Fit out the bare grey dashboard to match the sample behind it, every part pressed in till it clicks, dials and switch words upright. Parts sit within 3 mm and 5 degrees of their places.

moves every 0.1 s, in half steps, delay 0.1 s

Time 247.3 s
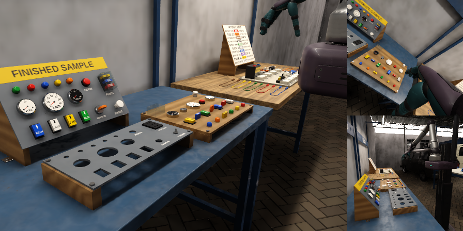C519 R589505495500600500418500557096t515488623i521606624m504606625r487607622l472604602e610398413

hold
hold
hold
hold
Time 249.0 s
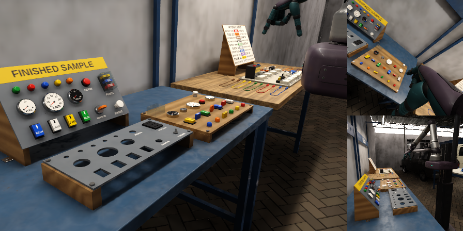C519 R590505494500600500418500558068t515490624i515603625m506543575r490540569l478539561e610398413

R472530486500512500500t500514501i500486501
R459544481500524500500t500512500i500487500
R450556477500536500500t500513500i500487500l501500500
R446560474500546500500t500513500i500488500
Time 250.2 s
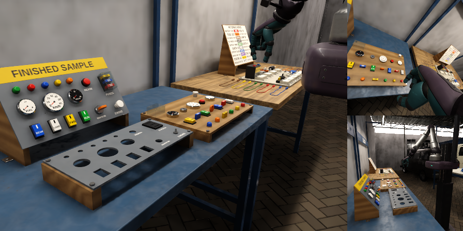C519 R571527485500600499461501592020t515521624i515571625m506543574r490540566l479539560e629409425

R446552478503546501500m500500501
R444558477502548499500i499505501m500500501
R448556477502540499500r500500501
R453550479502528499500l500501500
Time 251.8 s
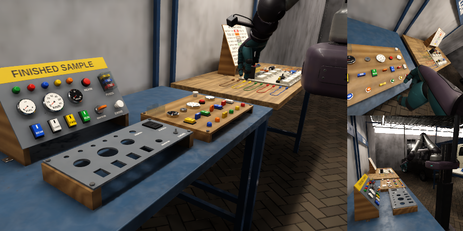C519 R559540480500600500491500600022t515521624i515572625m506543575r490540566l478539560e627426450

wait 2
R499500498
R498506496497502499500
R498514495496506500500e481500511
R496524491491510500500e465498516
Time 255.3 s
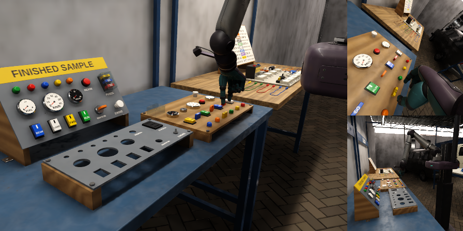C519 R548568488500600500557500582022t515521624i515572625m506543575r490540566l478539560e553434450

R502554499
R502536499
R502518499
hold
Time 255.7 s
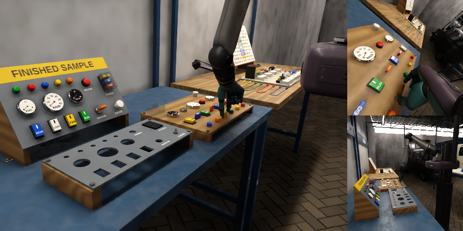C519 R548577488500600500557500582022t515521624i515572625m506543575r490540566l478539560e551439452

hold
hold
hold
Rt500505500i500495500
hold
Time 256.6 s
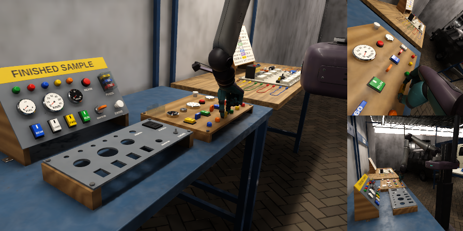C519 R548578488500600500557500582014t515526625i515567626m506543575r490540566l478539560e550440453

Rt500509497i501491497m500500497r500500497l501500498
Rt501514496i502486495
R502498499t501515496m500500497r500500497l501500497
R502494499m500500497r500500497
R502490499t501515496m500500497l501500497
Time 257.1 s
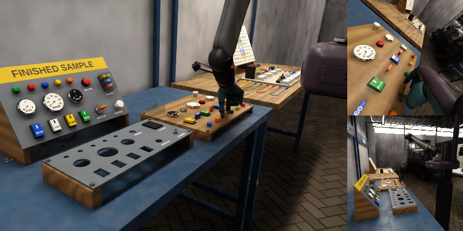C519 R548578488500600500557500582013t515526624i515565625m506543572r490540563l479539558e550440453

R502482499m500500497r500500497
R502476499
R502466499i502486496m500500497r500501497l500500498
R498454496
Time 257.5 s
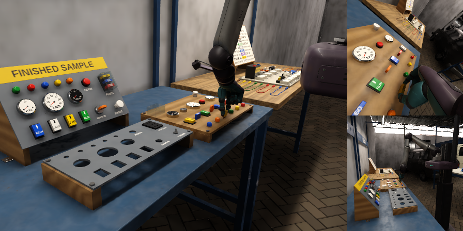C519 R548575488500600500557500582013t515527624i515565625m507544568r490540560l479539555e551437452

R490438492500502500500m500500497r500501497l500501498
R465430481
R431430463m500501498r500501498l500501498
R401444446
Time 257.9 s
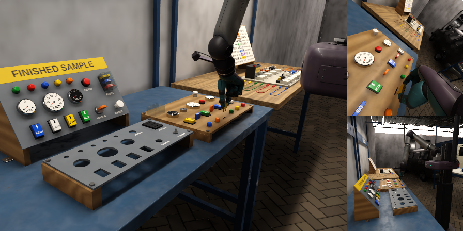C519 R545566487500600500558500581013t515527624i515565625m507544565r490541557l479540552e554430447

R378464435
R369482430m500501499r499501499l500501499
R364492428
R363496426
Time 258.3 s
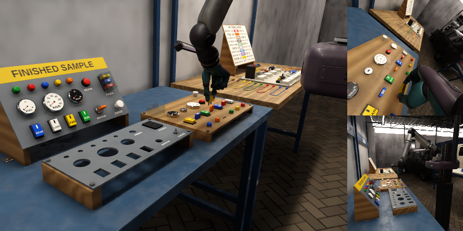C519 R527561478500600500558500581013t515527624i515565625m507545563r490542556l478541551e547430442

R363498426
R363498426
R363500426
R363502426
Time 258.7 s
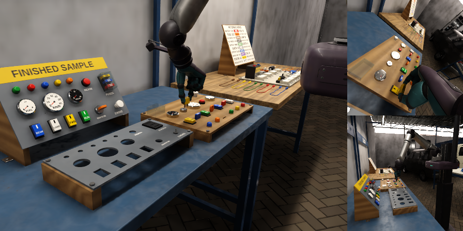C519 R505560467500600500558500581013t515527624i515565625m507545563r489543556l478542551e538435438

R366508427
R383518437
R415530453
R449536470
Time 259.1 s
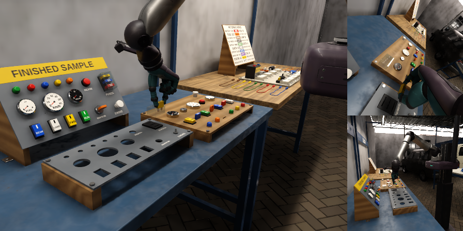C519 R487561457501600500558500581013t515527624i515565625m507545563r489543556l478542551e530442434

R476534487
R491524495
hold
hold
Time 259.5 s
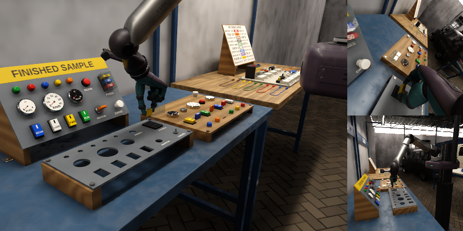C519 R480567453501600500558500581013t515527624i515565625m507545563r489543556l478542551e525449432

hold
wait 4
R505498502
hold
hold
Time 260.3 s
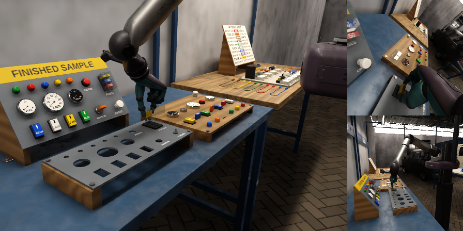C519 R480567453500600500558500581013t515527624i515565625m507545563r489543556l478542551e525450432

hold
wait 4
R501506502
R500512500
R500512500
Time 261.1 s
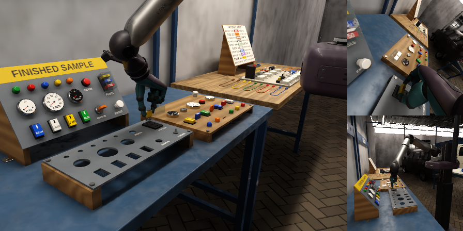C519 R480568454500600500558500581013t515527624i515565625m507545563r489543556l478542551e525450432

R502510499
R503508501
R503508501501502502500
R503506501501500502500
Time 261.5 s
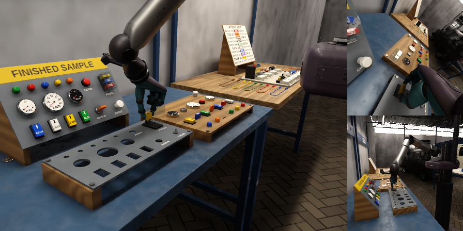C519 R480570454500600500558500581013t515527624i515565625m507545563r489543556l478542551e524452432

R502504499501498502500
R502500499500496500500
hold
R503500501
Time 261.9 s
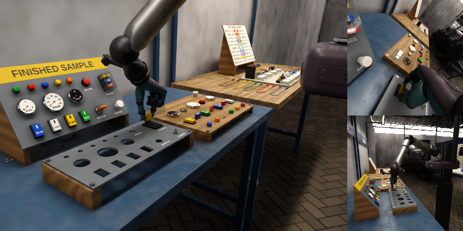C519 R480570454500600500557500582013t515527624i515565625m507545563r489543556l478542551e524452432

hold
hold
R503504501t502521494i503480494
R503506501500502500500t503522493i504479493
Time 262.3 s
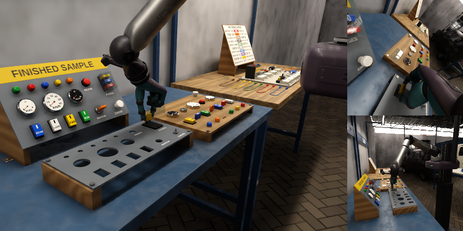C519 R480570454500600500557500582013t515527624i515565625m507545563r489543556l478542551e524452432

R503510501i504478492
R502512499t502522493
R504516498
R504518498
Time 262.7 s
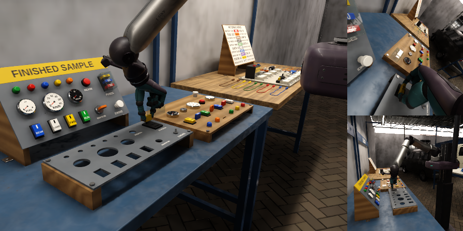C519 R480572454500600500558500582013t515527624i516565625m507545563r489543556l478542551e524453432

R504520498
R504520500
R504520500
hold
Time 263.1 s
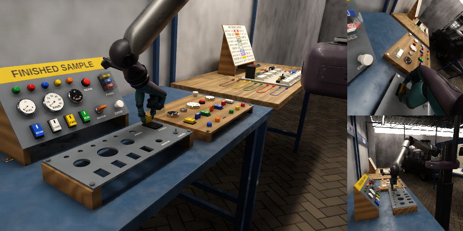C519 R480573454500600500558500582013t515527624i515565625m507545563r489543556l478542551e523455432

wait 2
R502506499t501511497i501489497
R502502499t500501500i500500501
Rt500498500i500502500
R504498500t500496500i500504500
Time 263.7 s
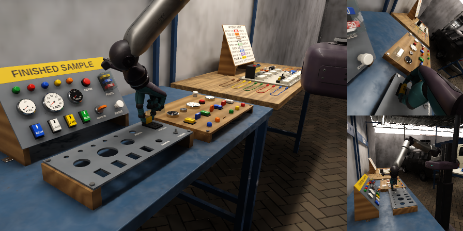C519 R480574454500600500558500582015t514526624i515567626m507545563r489543556l478542551e523455432

R504484500t500496500i500504499
R504468500
R505460502i500502500m500499504r500500503l500499503
R508460507t501499500i500502500m500498507r500499503e513468499
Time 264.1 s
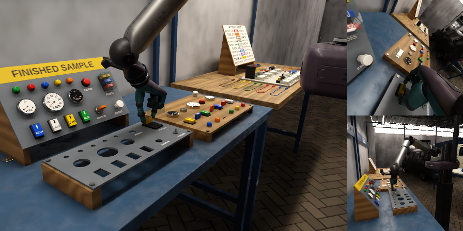C519 R480570454500600500558500582021t514522624i515571625m507545564r489542556l478542551e524452432

R518470520t501499500m500498507r500498507l501498506e515472504
R527482531m500500506r500499504l501499503
R527494531m500500505l501498503
R520500524r500500502l501499503
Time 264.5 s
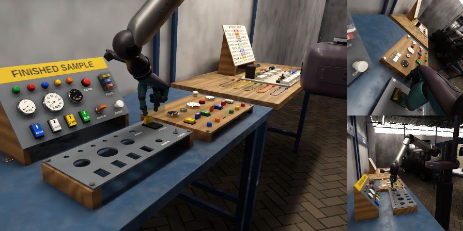C519 R482567457500600500558500582021t515521624i515572625m507543571r490541562l478540556e526449432

R512508512
R507514506r500500502
R505518502r500500502l500500501
R503518501
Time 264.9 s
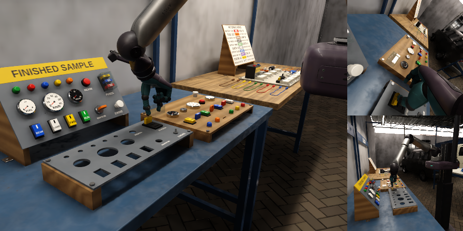C519 R484569459500600500558500582021t515521624i515573625m507543574r490541564l479539559e527449434

R503516501
R503516501r500499501
hold
R504516500500500500500t501499501
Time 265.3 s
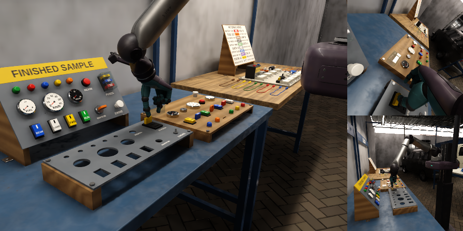C519 R484569459499600500558500582021t514522623i515573625m507543574r490540566l478539559e527450434

hold
Rt502498502
hold
hold
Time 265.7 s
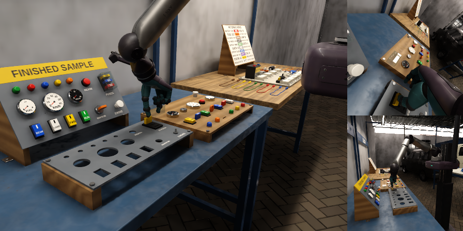C519 R484569459498600499558502582021t514522624i515573625m507543574r490540566l478539559e527450435

R505504498t503498501
R506494499
R511484504t503498501
R520474515
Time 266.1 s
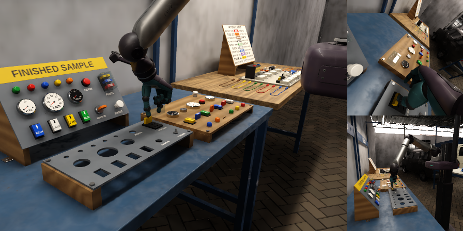C519 R484569459499600499558501582023t516520625i515573625m507543574r490540566l478539559e527449435

R544472539t501500500
R571476564t499501499
R593486589
R605492601
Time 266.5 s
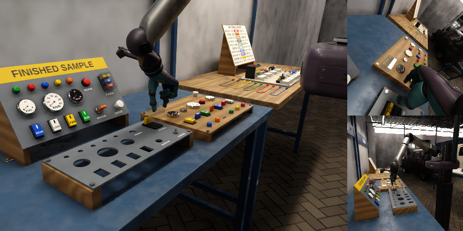C519 R492565467500600500558500582022t516521625i515573625m507543574r490540566l478539559e533444438

R611496608t499500500
R614498606e559474543
R615498608e558478542
R615498608
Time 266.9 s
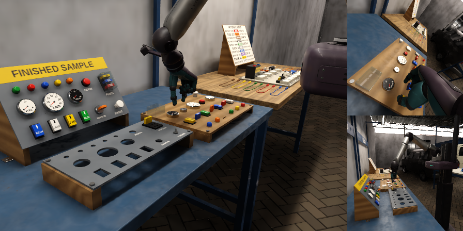C519 R509565484500600500558500582022t515520625i515573625m507543574r490540566l478539559e542439445

R615498608
R615498608
R615500608
R615500608
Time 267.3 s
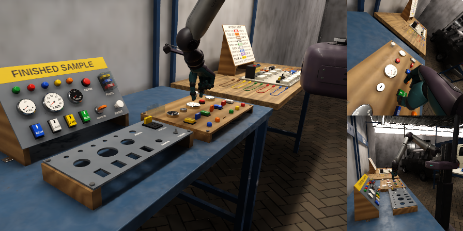C519 R527565500500600500558500582022t515520625i515573625m507543574r490540566l478539559e552437452

R615500608
R612504607
R609518604
R600536595
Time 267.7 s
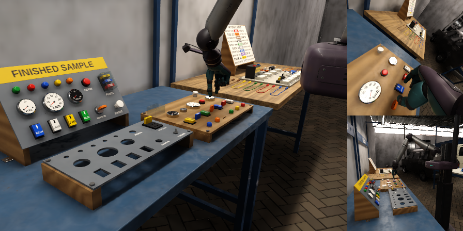C519 R544566517500600500558500582022t515520625i515573625m507543574r490540566l478539559e562439459

R575556569
R548564542
R523558518
R510542507
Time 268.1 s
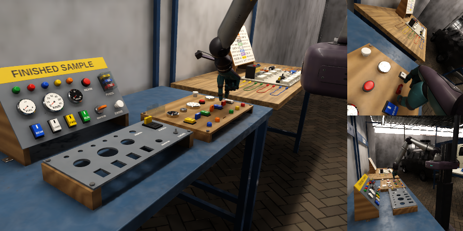C519 R554575526500600500558501582022t515521625i515573625m507543574r490540566l478539559e566447465

hold
hold
hold
hold
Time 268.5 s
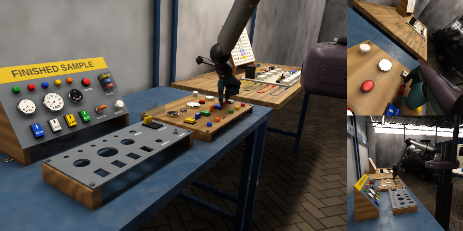C519 R554578527500600500558500582022t515521625i515573625m507543574r490540566l478539559e565449466

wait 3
R498498496
hold
hold
Rt500506500i500497501
hold
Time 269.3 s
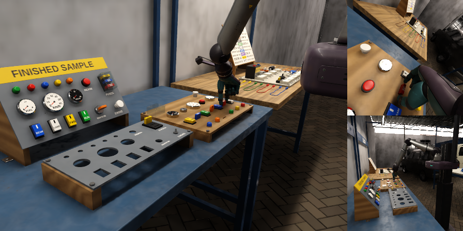C519 R554578526500600500558500582022t515521625i515573625m507543574r490540566l478539559e565449466

R501500497t500506500i500496500
Rt500505500i500494500
Rt500505500i500494500
Rt500501499i500498499
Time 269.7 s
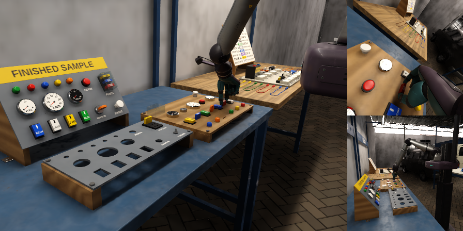C519 R554578526500600500558500582014t515527625i515568626m507543574r490540566l478539559e565449466

Rt500507498i501494498m500500499r500501499
Rt501512496i502489496m500500497r500500497l501501498
R501498497t501515496i502486496
Rm500500497r500500497l501501497
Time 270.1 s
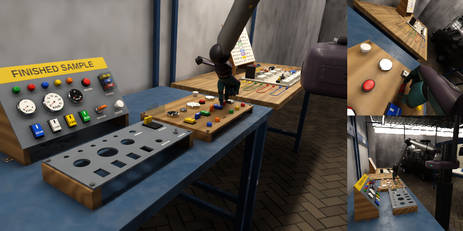C519 R554578526500600500558500582012t515528624i515567625m507543572r490540564l479539558e565450466

R501496497m500500497r500500497
R501494497m500500497l500500498
R501488497m500500497r500500497l500500498
R502482499
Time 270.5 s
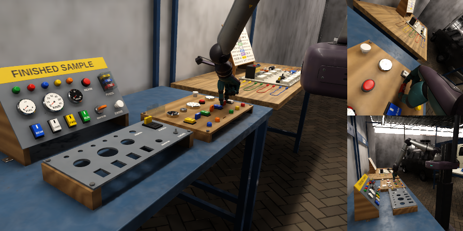C519 R554578526500600500558500582012t515528624i515567625m507543568r490540561l479540555e565449466

R502474499m500500497r500501497l500501498e499482492
R502468499
R498456495i502487497m500500497r500501498l500501498
R493440490
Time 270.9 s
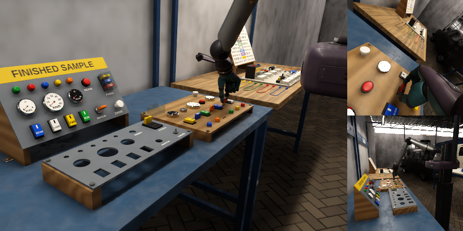C519 R554573526500600500558500582012t515528624i515567625m507543565r490541558l478541553e565445464

R479430472
R458430447m500501499r500501499l500501499
R435442420
R420460402
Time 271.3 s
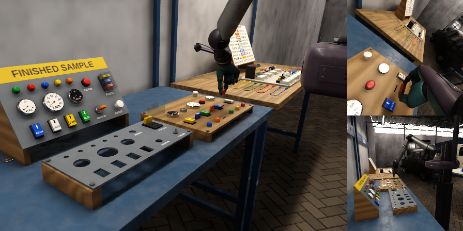C519 R548563520499600500558500582012t515528624i515567625m507544563r490542557l478542551e565437459

R414478392m500501499r500501499
R412490388
R409496387
R408498386
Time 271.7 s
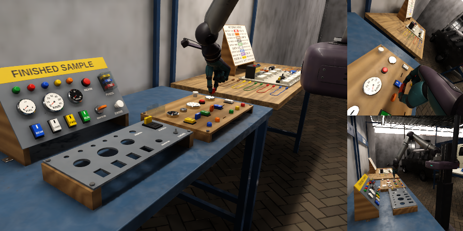C519 R536560506499600500558500582013t515528624i515567625m507545562r490543556l478542551e559433454

R407498386
R407498386
R408498388
R409500387
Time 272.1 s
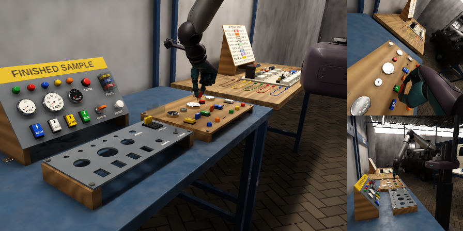C519 R521560489500600500558500582013t515528624i516567625m507545562r490543556l478542551e551433447

R409500387e441512452
R409500387
R408500386
R408500386
